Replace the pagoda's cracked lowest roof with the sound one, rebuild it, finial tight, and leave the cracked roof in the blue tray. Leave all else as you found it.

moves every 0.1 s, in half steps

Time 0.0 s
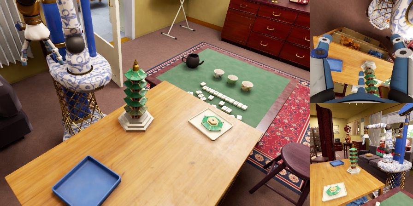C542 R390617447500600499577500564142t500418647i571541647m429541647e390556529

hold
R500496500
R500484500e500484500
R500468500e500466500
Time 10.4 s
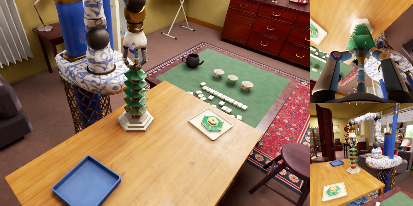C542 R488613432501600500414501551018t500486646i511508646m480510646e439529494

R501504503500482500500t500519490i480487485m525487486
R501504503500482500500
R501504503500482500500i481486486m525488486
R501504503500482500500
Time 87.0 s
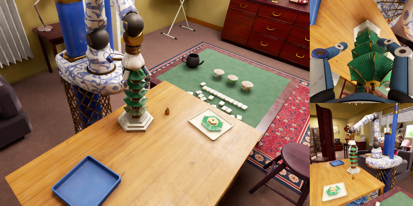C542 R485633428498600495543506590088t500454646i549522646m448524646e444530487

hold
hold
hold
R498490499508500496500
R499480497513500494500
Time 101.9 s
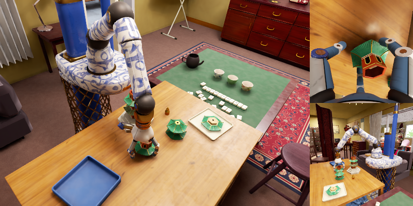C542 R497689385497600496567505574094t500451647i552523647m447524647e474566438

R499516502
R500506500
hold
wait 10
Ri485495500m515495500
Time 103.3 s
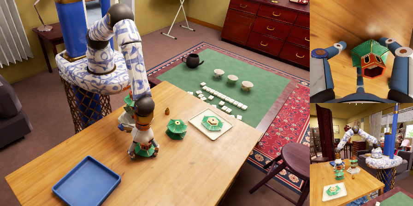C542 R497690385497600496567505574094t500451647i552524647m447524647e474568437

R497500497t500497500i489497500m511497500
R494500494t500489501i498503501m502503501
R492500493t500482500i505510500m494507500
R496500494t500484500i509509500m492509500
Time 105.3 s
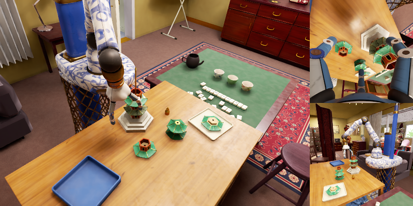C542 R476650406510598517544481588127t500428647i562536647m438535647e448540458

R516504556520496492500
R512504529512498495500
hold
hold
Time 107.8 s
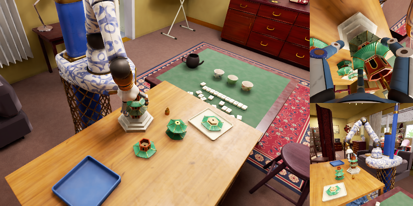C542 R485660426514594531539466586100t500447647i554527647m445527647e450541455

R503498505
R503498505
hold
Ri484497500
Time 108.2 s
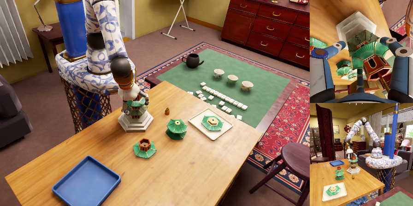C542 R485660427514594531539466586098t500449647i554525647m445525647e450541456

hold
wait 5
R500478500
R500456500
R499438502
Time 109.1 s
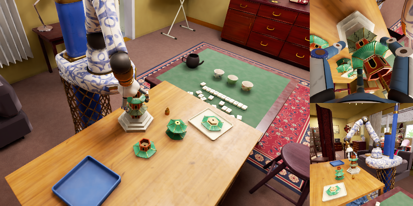C542 R485654427514594531539466586098t500449647i554525647m445525647e449539459

R499432502
R500430500
R500432500500500500500
R500436500493500502500
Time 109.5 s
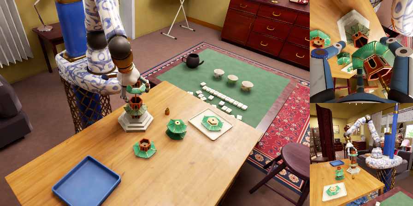C542 R485640427514594530539467586098t500449647i554525647m445525647e447535467

R501440503486500506500
R503448503478500510500
R503454505470500514500
R503456505468500515500
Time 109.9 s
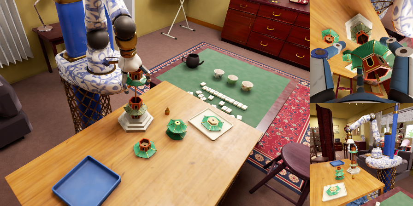C542 R485629427507599512541486590098t500449647i554524647m445525647e444531480

R503456505465500516500m516497500
R503458505465500516500
R503458505468500515500
R501454504480500510500
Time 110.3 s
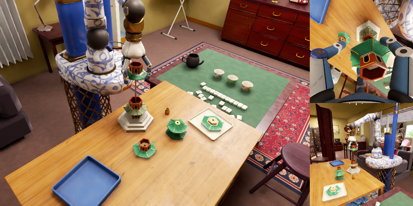C542 R485620428496599489541511590098t500449647i554525647m445525647e440529493

R501448503492500506500
R500444500
R500444500
R499446497
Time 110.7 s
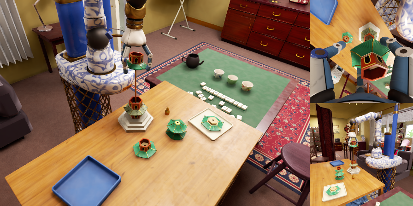C542 R485609428495599487541514590098t500449647i554525647m445525647e438529497

R496448492500500500500
R485456476503504499500
R469470454504508499500
R454486428507512498500
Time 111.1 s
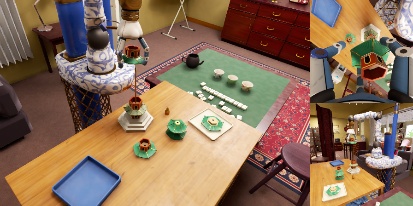C542 R481601421495599489544512589098t500449647i554525647m445525647e438529496

R444496413508514496500
R438502406508516496500
R436508406506516496500
R439526411506518496500
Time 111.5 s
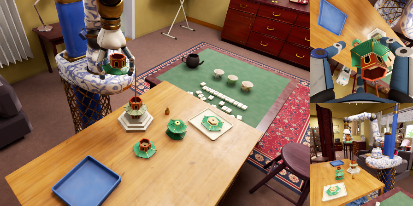C542 R468602402498600496554505584098t500449647i554525647m445525647e442530482

R446548421503520497500
R461576445501522498500
R476598471500524500500
R489608490497524501500
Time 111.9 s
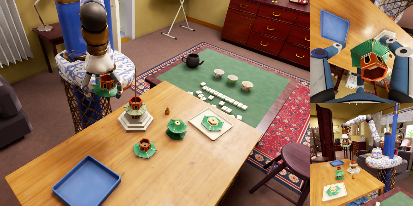C542 R461616392498600498566502575098t500449647i554525647m445525647e443534470

R494612498497522501500
R496614501497520501500
R495612503497520501500
R497612503497520501500
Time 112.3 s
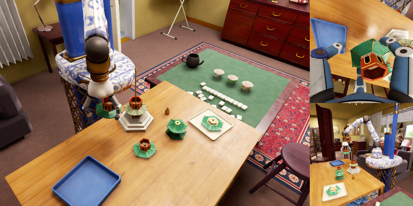C542 R460643392497600497578504563098t500449647i554525647m445525647e446537462

R497612501497520501500
R497610501497516501500
R497610501497512501500
R499610502
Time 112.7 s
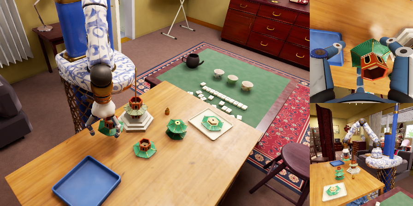C542 R459667392495600497584506554098t500449647i554525647m445525647e450544450

R500606500500502500500
R500590500
R500572500e517540461
R500552500
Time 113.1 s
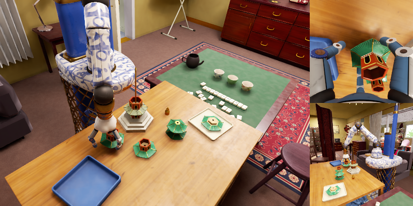C542 R459685392495600497584505554098t500449647i554525647m445525647e454554439

R499542502498500499500
R500528500
R500516500
hold
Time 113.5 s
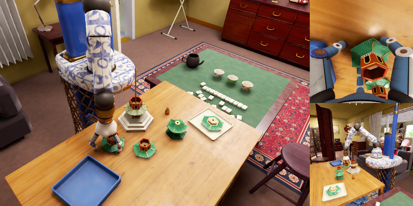C542 R459690391496600496584506554098t500449647i554525647m446525647e455558436

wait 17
R498502499i485495500m515495500
R496502499t500496501i490498501m510498501
R493500496t500487500i500504501m500504501
R491500495t500481499i507508500m494510500
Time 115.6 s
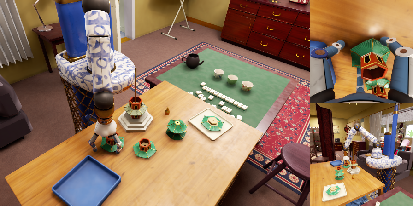C542 R458690391496600497584505554102t500445648i555525647m445525647e454558436

R493500496t500484499i508509499m492509499
R497500497i508509498m493509498
R499492497i504506499m496505499
R498480499t500502500i498501500m502501500
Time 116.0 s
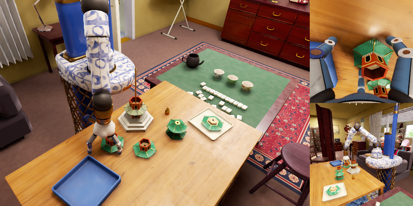C542 R457689390496600497584505554128t500429647i563536646m438536646e454558436

R499464502t500498499i501501500m499501500
R499450502
R500424500t500497500i502501500
R502402501
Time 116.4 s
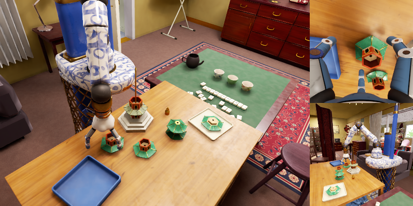C542 R457679391496600496584506554130t500427646i563536646m437537646e452551442

R509398505503492499500
R515410511506482496500
R524440516507472492500
R531470521509466490500
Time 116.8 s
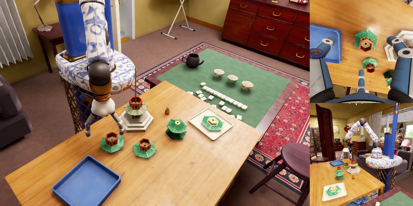C542 R460661393499600498578502563131t500427647i564537646m437537646e447543452

R534488524509464490500
R536494524511464491500
R537498529511464491500
R539500534514464490500
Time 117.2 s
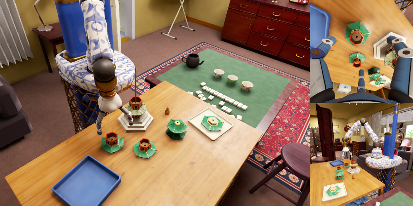C542 R468659398505600506558492581131t500427647i564537646m437537646e446542452

R543502550519470487500
R544504560523478487500e504506493
R537504560523488488500
R526504548518496491500
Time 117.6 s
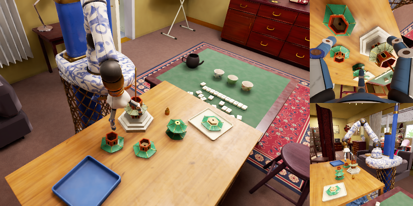C542 R477660410511597521543476587131t500427647i564537646m437537646e446543451

R512502527510500495500
R503502509505500497500
hold
R500500500
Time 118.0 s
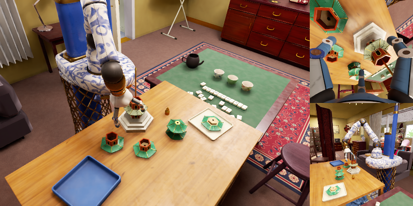C542 R478660414513596526542471586131t500427647i564537646m437537646e446543451

R501500503
R508510515503498499500
R514520528
R520528536505498497500
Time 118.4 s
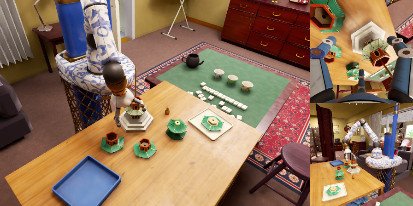C542 R480662417513595527541470586131t500427647i564537646m437537646e446544450

R521530540505496497500
R518534535505496497500
R514536528
R508534515
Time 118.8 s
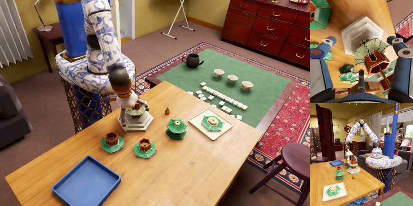C542 R484669424514594531538466586131t500427647i564537646m437537646e448546447

R502530507t500504500i497498500m503498500
R500520500t500510500i492495500m508495500
Rt500513500i489494500m511493500
Rt500509500i489494500m511493500
